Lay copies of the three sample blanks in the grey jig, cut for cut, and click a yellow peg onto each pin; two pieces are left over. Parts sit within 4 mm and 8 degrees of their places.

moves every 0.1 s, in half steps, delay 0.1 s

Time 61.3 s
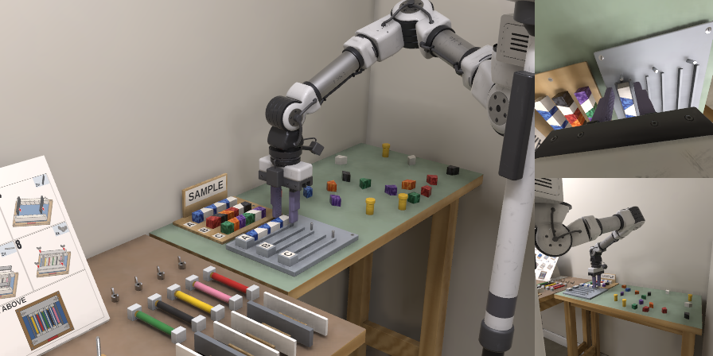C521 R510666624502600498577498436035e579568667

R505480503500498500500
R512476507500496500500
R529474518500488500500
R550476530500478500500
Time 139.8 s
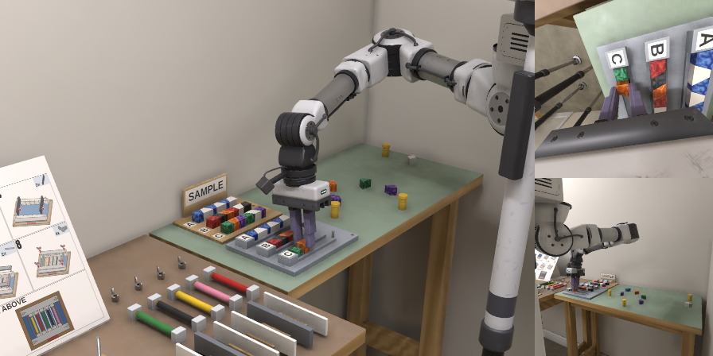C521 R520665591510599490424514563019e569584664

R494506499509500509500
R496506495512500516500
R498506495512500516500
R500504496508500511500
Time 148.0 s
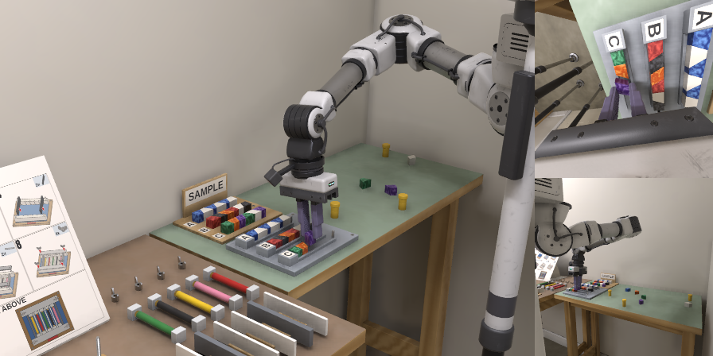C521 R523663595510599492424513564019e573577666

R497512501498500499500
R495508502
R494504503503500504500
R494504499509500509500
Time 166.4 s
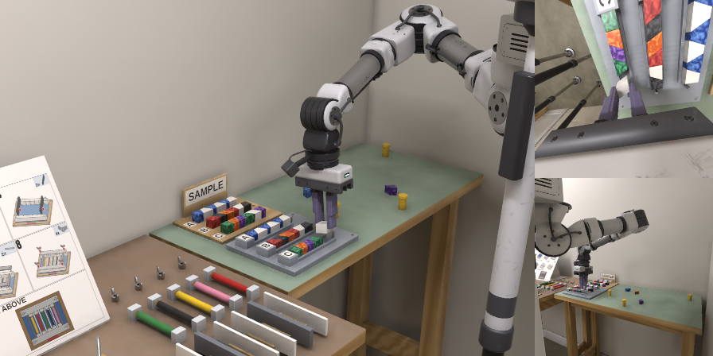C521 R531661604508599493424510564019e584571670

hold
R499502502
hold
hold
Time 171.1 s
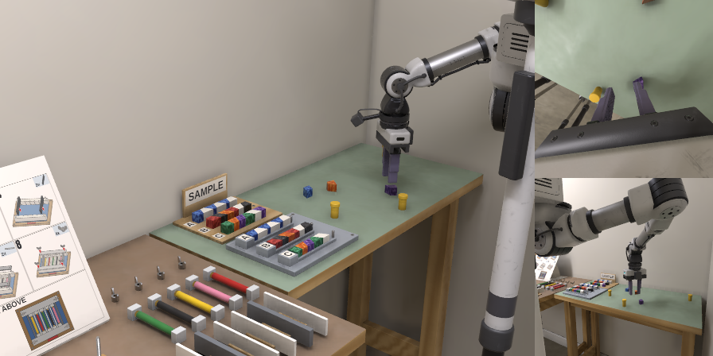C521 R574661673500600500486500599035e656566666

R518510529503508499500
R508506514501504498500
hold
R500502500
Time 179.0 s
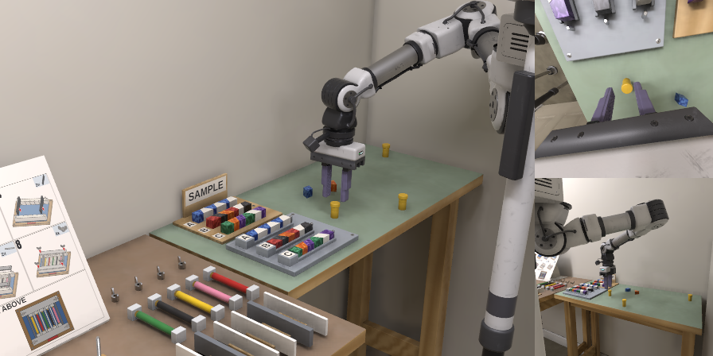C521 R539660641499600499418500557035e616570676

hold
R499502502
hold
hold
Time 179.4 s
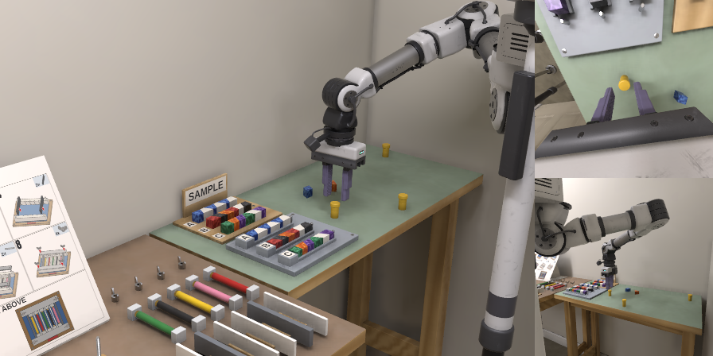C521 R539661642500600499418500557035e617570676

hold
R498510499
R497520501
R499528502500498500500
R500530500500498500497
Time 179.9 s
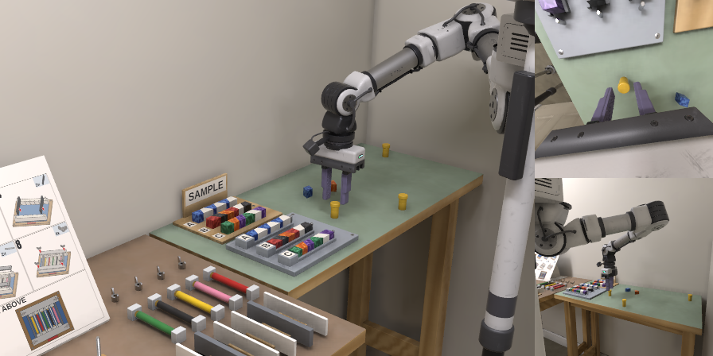C521 R539664643500600499418500557035e616571677

R500522500
R500512500
hold
hold
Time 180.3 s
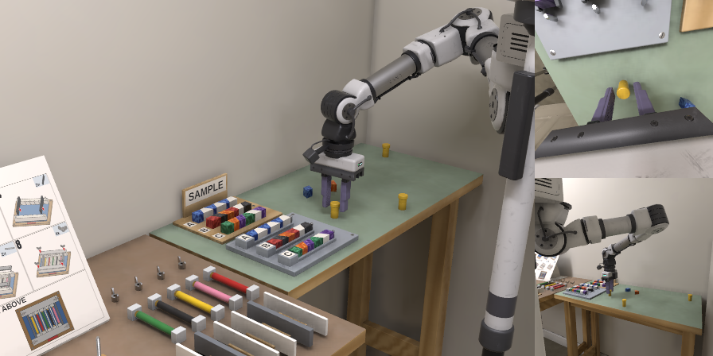C521 R539668643500600499418500557032e615574677

R500500500500500500497
hold
R500500500500500500497
hold
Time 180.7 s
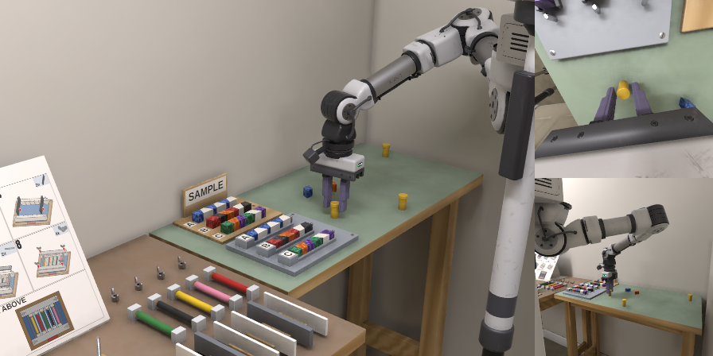C521 R539668643500600499418500557029e615574677

R500500500500500500497
hold
R500500500500500500497
hold
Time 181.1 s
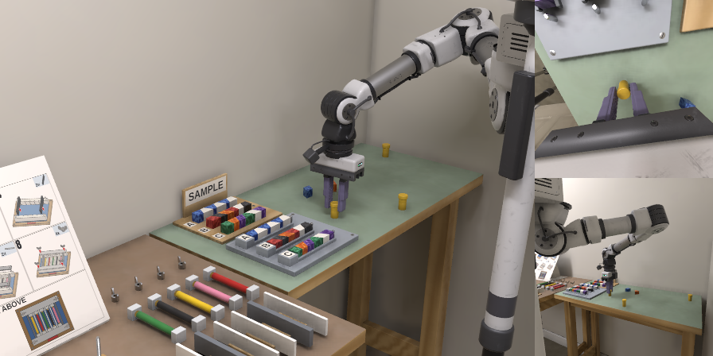C521 R539668643500600499418500557023e615574677

R500500500500500500497
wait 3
R500490500
R498476499
R495460497
R486450492500502500500
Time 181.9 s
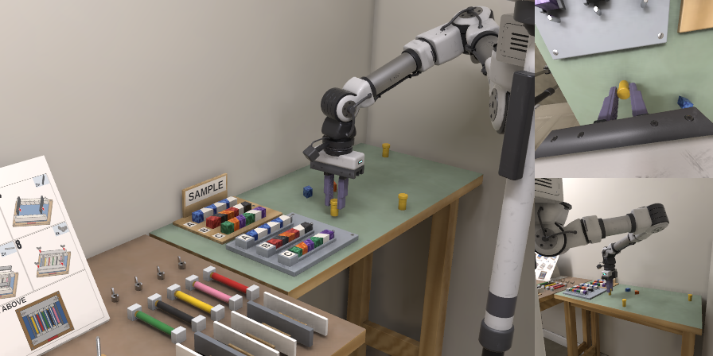C521 R539665642500600499418500557020e616572677

R463448480500504500500
R441450467500506500500
R422464454500508500500
R415478450501510498500
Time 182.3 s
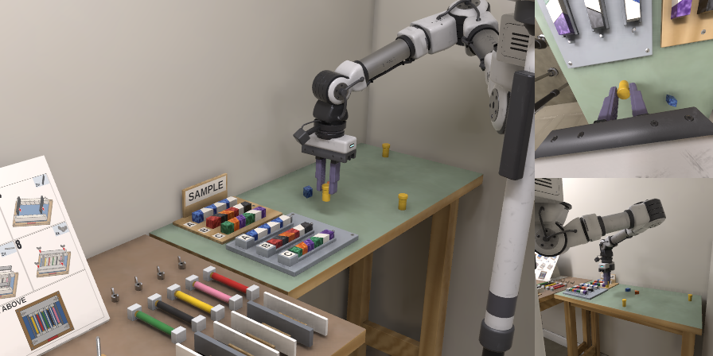C521 R531655638499600499419500559020e610568675

R424490455500508500500
R442498465500506500500
R465502481
R484504491
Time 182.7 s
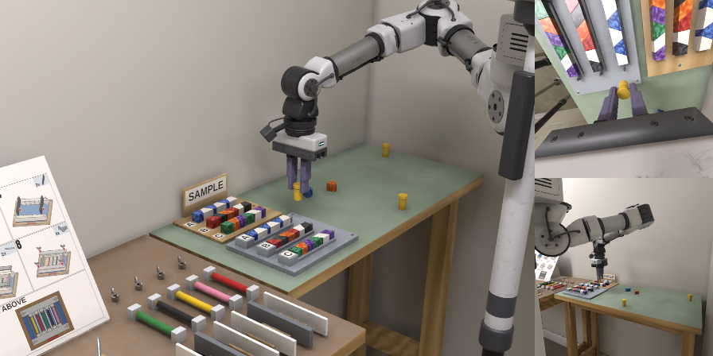C521 R516652629500600500423500564020e592568672

R497506498
R500508500
R500506500
R500504500
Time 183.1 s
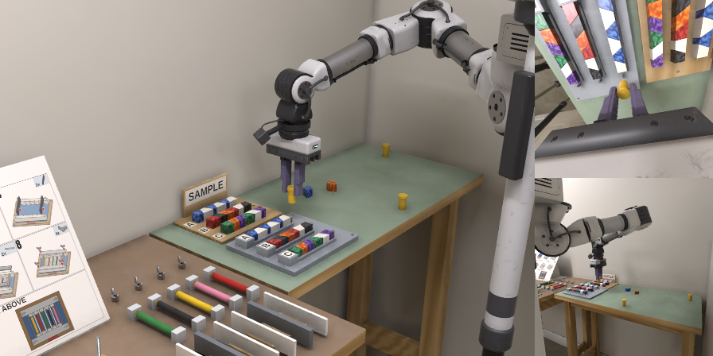C521 R514653628500600500423500564020e590569671

R501504498
hold
hold
hold
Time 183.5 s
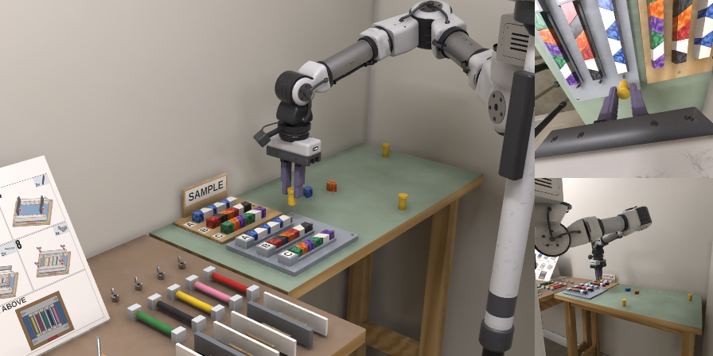C521 R514654628500600500423500564020e590569671

hold
R500510500
R498518499500502500500
R498524499
R500524500
R500520500
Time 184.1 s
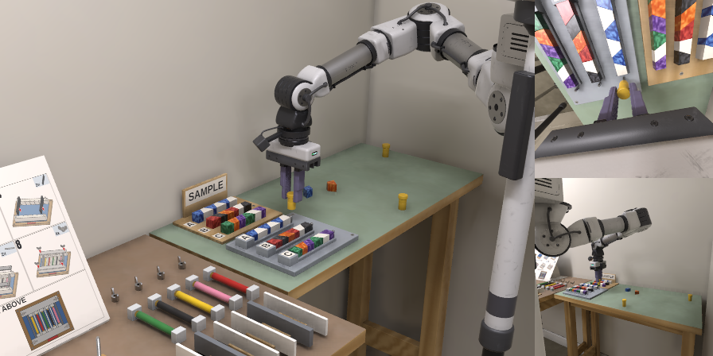C521 R514657628500600500424500565020e589571672

R500512500
R498506499
hold
hold
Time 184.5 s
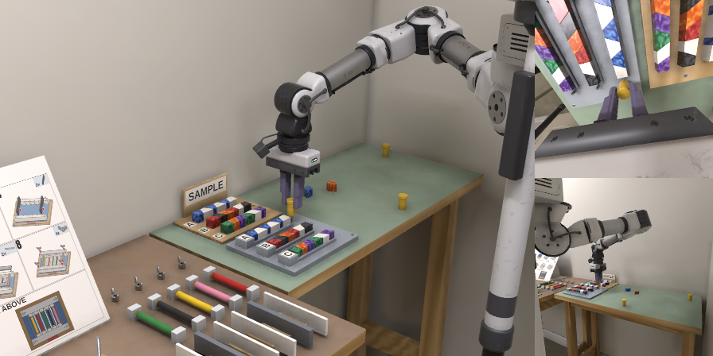C521 R514660628500600500424500565020e588572672

hold
R502502501
R502506501
R500508500
R500506500
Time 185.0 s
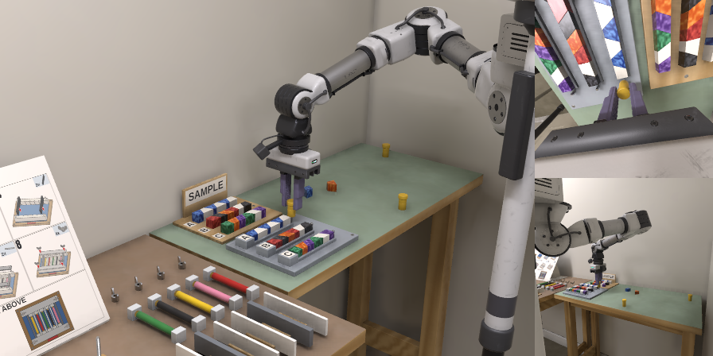C521 R514661628500600500424500565020e588573672

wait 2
R500500500
hold
R500502500500500500495
R500504500
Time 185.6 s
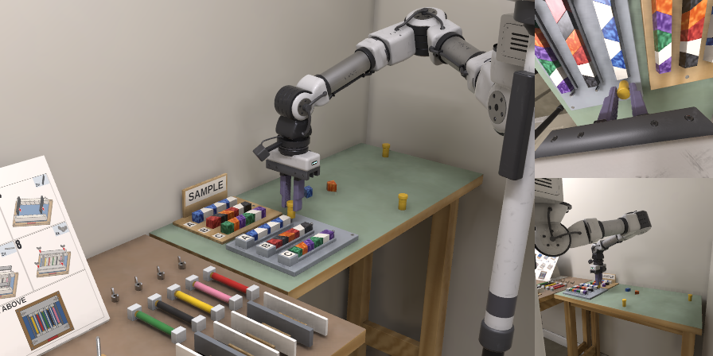C521 R514661628500600500424500565020e588573672

R501508498
R501514498
R501518498498500499504
R501520498
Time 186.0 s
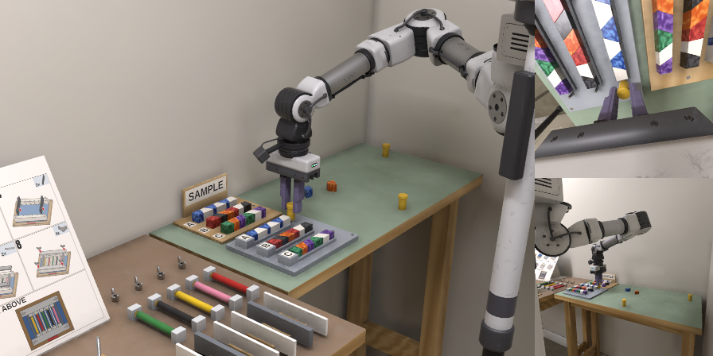C521 R514663628500600500424500565020e587574672

R501520498
R501522498
R501522498
hold
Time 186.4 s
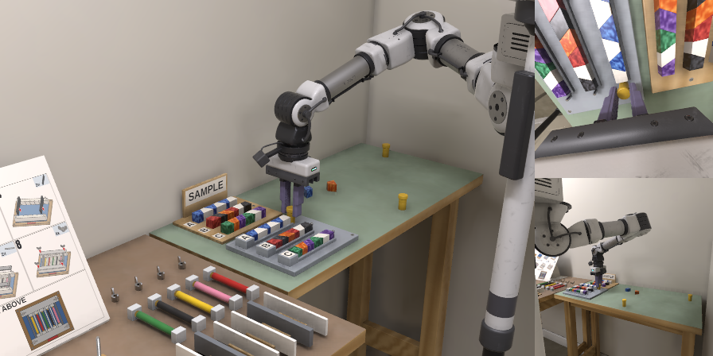C521 R514665628500600500424500565020e587575672

hold
R501508498
R501502498
R501500498
R501498498
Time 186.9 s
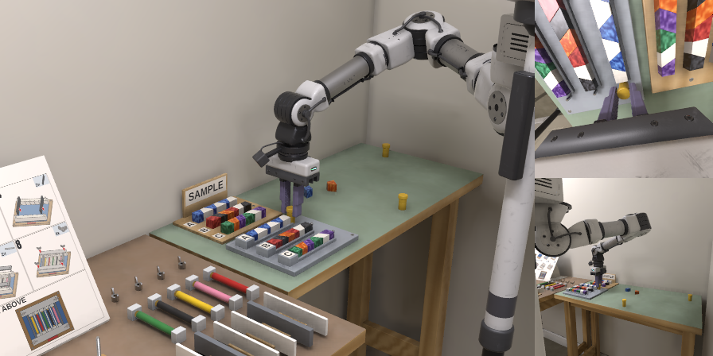C521 R514665628500600499424500565020e587575672

hold
hold
R501498498500500500515
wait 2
R500500500
hold
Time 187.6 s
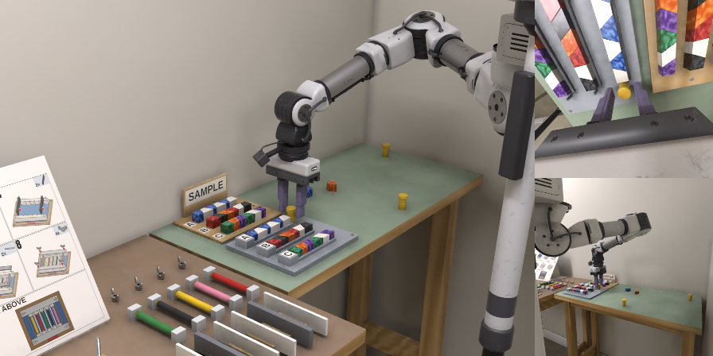C521 R514665628500600499424500565035e587575672

hold
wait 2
R500494500
R500486500
R503476502
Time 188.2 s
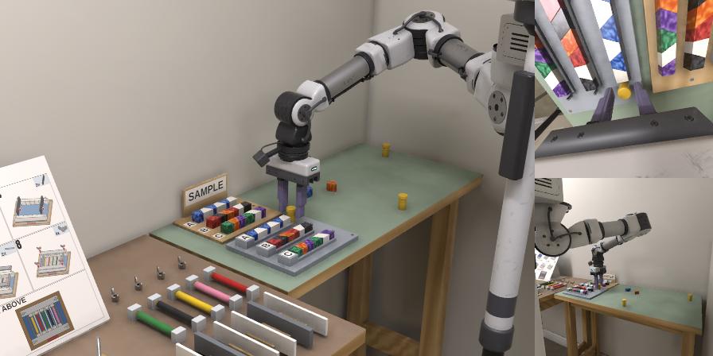C521 R514664628500600499424501565035e587575672

R512470507500498500500
R532468513
R552470522500498500500
R577480534500496500500
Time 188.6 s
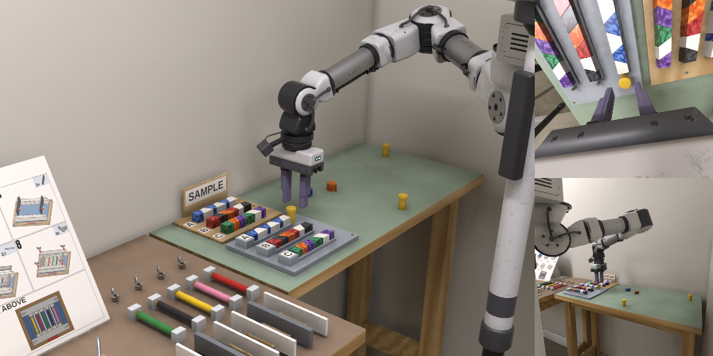C521 R517658629500600499423500564035e592571673

R597488543500496500500
R612494546500496500500
R615498548501494498500
R617502549501494498500
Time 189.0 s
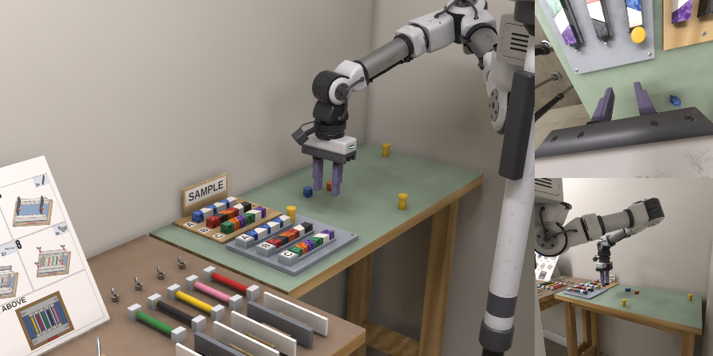C521 R533655636499600500422500562035e614566675

R617504549498494499500
R617508549498496499500
R611512548501496498500
R597516540501496498500
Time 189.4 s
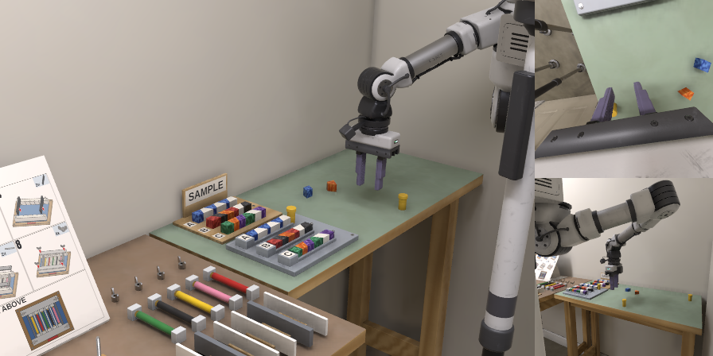C521 R561656648499600499419500559035e642564671

R578518532
R552516522500498500500e555512476
R529514514e530512487
R512510507
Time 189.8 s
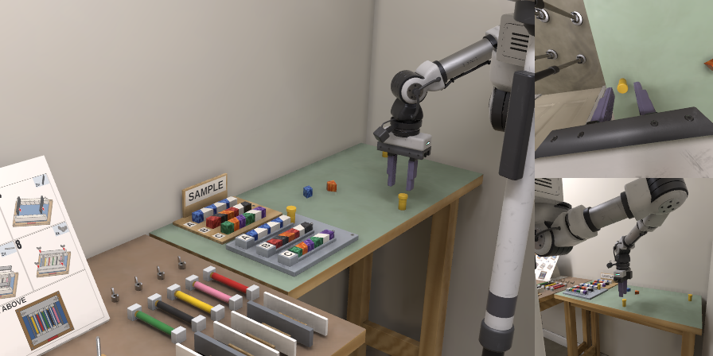C521 R578659655499600500418499557035e661564663

hold
R500502500
hold
hold
hold
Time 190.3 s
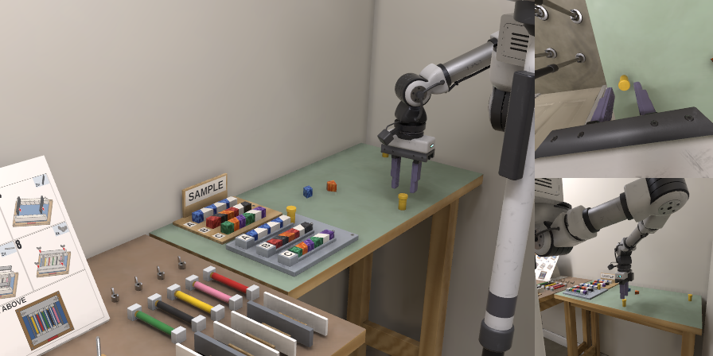C521 R579661656499600500418499557035e662565663

R500510500
R500520500
R498528499
R497530501500498500497
R500522500
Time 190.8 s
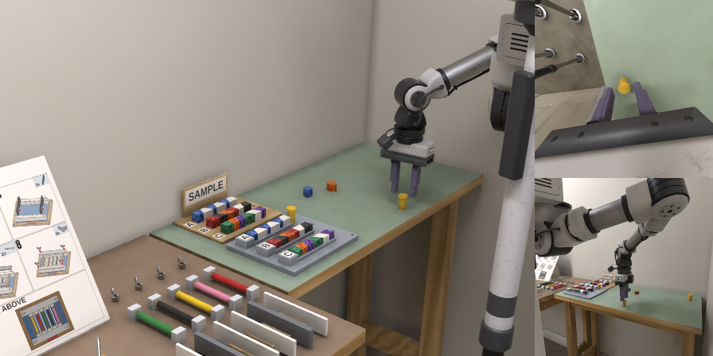C521 R579664656499600500418500557035e661567664

R500510500500500500500
R500504500500502500496
R500502500500500500497
hold
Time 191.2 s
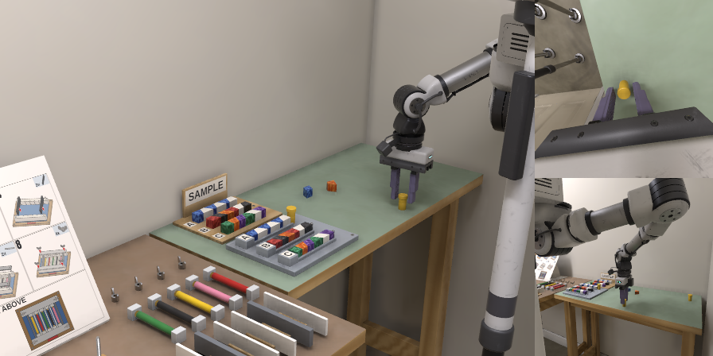C521 R579667656499600500417500556031e660569665

R500500500500500500497
hold
R500500500500500500497
hold
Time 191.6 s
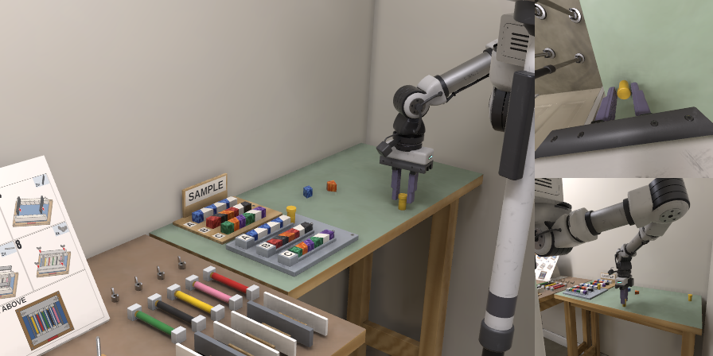C521 R579668656500600500417500556026e660569665

R500500500500500500497
hold
R500500500500500500497
hold
hold
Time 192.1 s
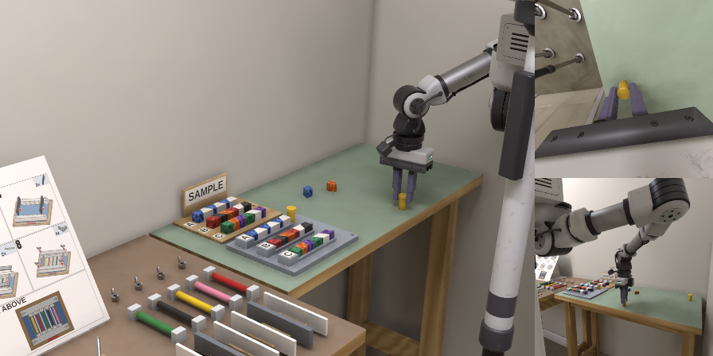C521 R579668656500600500417500556020e660569665

hold
R500490500
R498476499
R497460498
R490450492
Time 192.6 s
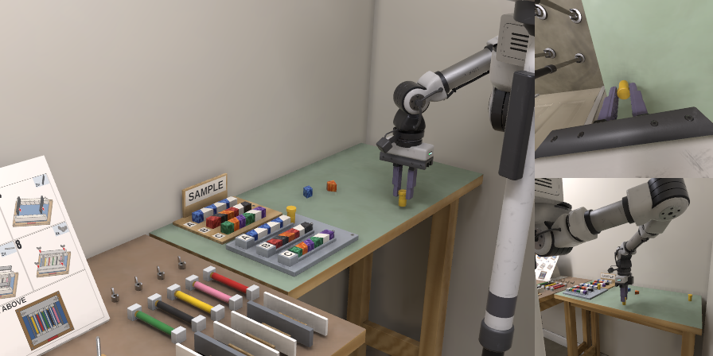C521 R579664656499600500417500556020e661568665

R472448480500502500500e490502506
R451452468e469516522
R428464453500504500500e427510537
R411478441500506500500
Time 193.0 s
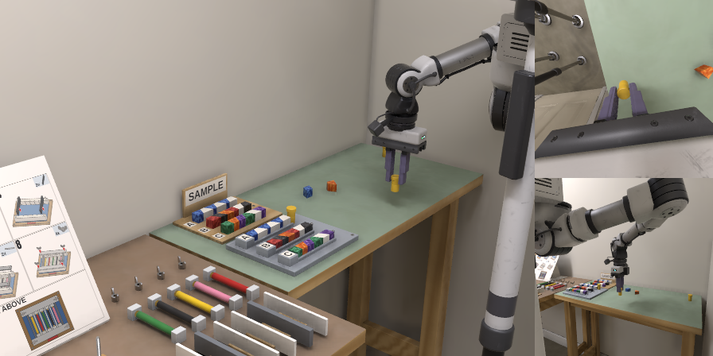C521 R571654651499600500418499557020e658566665

R398490432500506500500
R393498429500506500500
R392500426500506500500
R394500427500506500500
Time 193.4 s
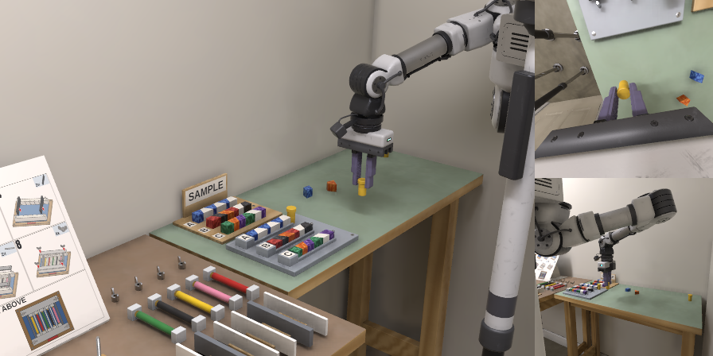C521 R550652636500600500421500561020e632566674

R401500431499504502500
R411500439499504502500
R430500454
R451502468499502502500
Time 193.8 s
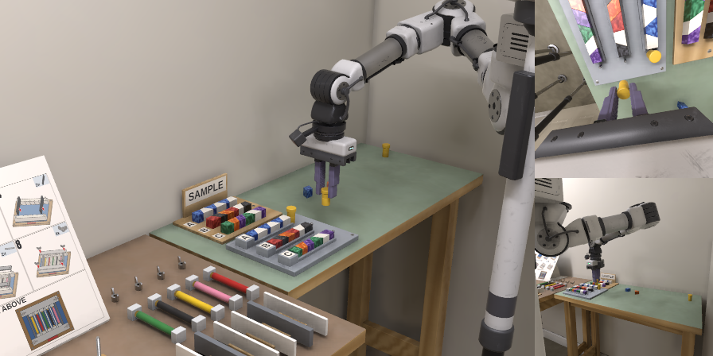C521 R532652624500600500423500563020e603568675

R473504483499502502500
R489504491
R497504498
R500506500
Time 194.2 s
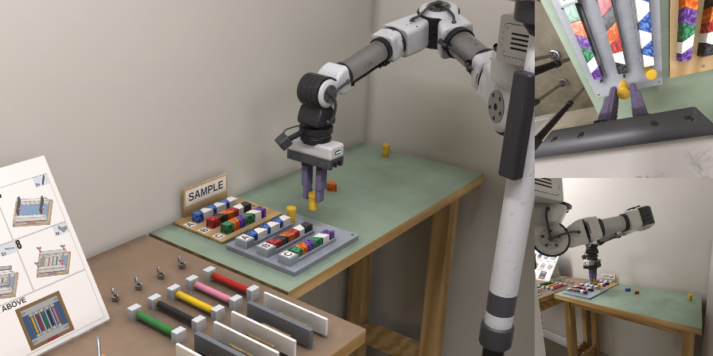C521 R525652619500600499423500564020e594569673

R502506501
R502506501
hold
hold
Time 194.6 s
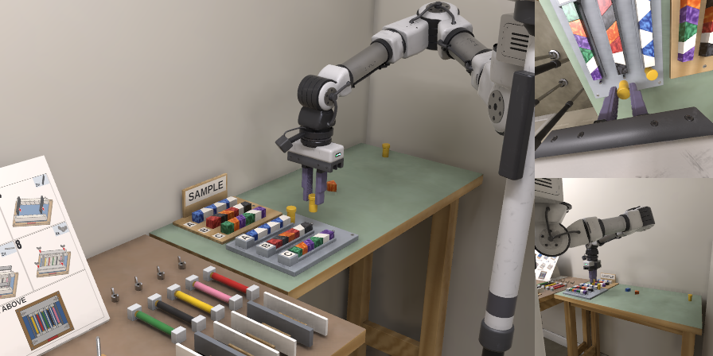C521 R525654619500600499423500564020e594570673

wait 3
R498510499502500501500
R497518501
R498524499
R500526500
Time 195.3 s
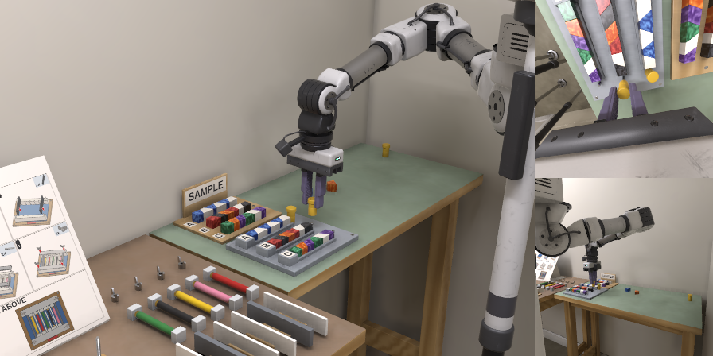C521 R525656619499600500423499564020e593571673

R500520500
R500512500
hold
hold
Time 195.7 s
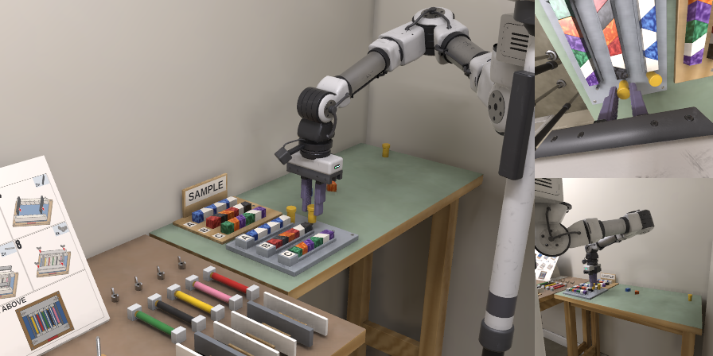C521 R525660619499600500423499564020e592573673

hold
R498502499
R497506501
R499508502
R500508500
hold
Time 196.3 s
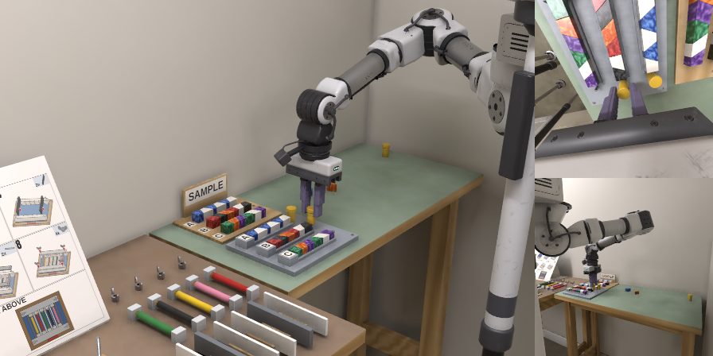C521 R524661619499600500423499564020e592574673

hold
R500500500501500503500
hold
hold
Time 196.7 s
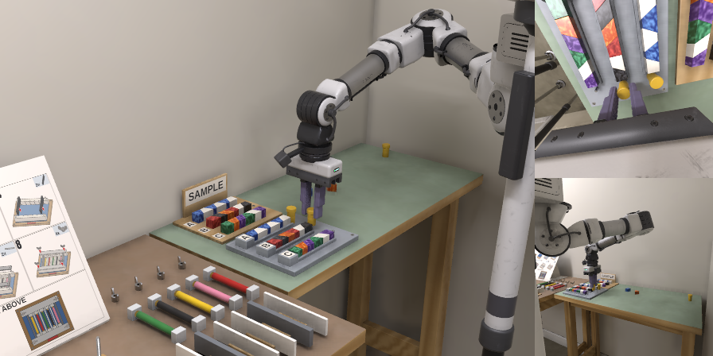C521 R524661619499600500423499564020e592574673

R500504500500500500495
R502510501
R502514501
R502518501
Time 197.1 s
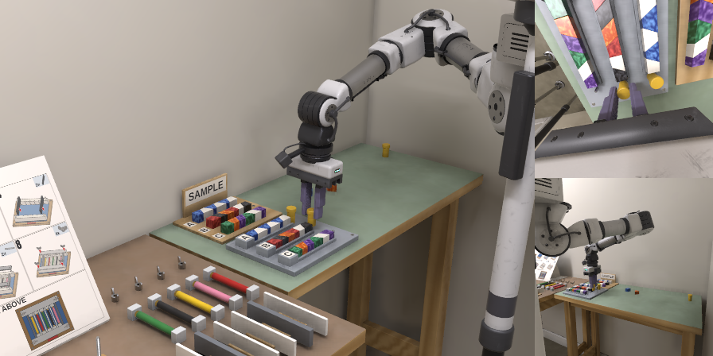C521 R524662619498600500423498564020e592574673

R500518500
R500520500501500498504
R500522500
R502520501
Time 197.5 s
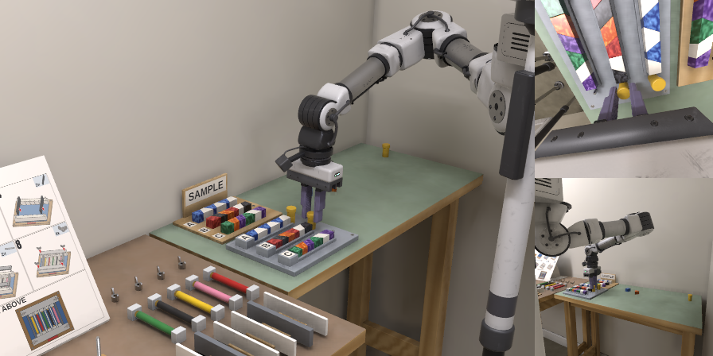C521 R524664619498600501423498564020e591575673

R502516501
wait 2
R502508501
R502502501
R502500501
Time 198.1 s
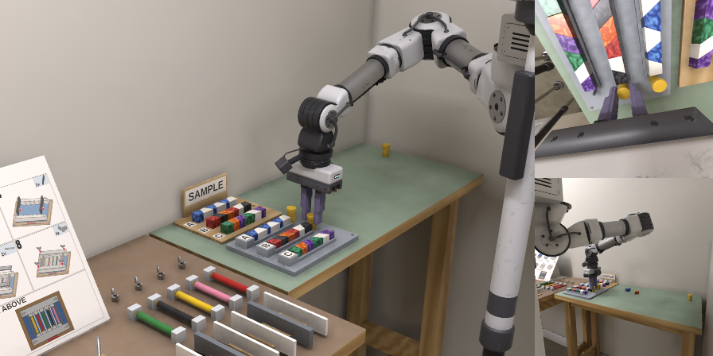C521 R524665619498600501423498564020e591576673

R500498500
hold
hold
R500498500500500500515
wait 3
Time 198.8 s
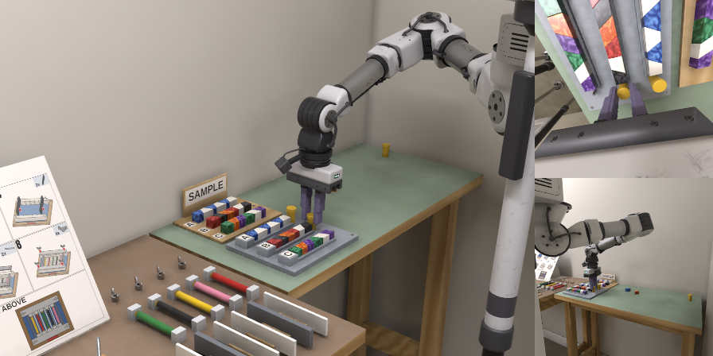C521 R524665619498600501423498564020e591576673

hold
hold
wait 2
R500494500
R502488501
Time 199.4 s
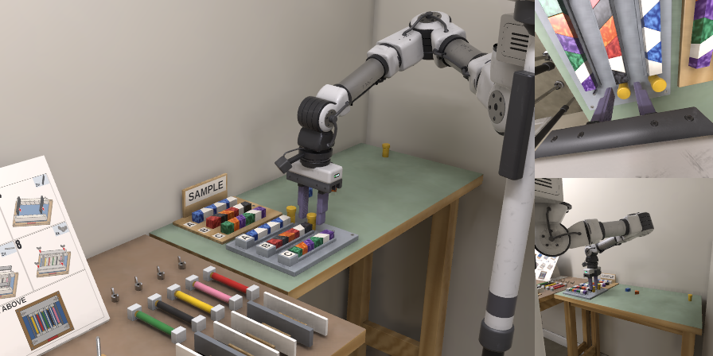C521 R524664619498600501423498564035e591575673

R503478504
R506472510
R513468530
R524470552498498499500
